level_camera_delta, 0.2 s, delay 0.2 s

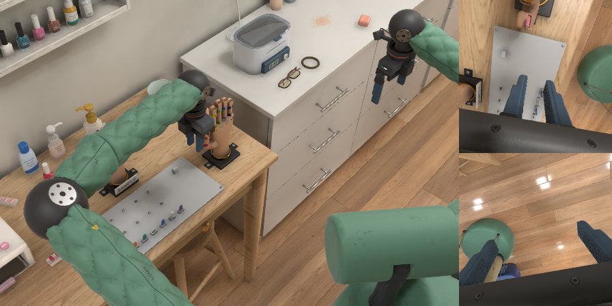R 456 1045 1207, 0 100 0, 73 0 68, 110. L -85 1139 1081, -1 100 1, 73 1 -68, 24. Base. Camera 1313, 1 74 68, 100 -1 0

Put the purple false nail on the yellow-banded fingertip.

R501500500 L473575434499500500500 B500500500
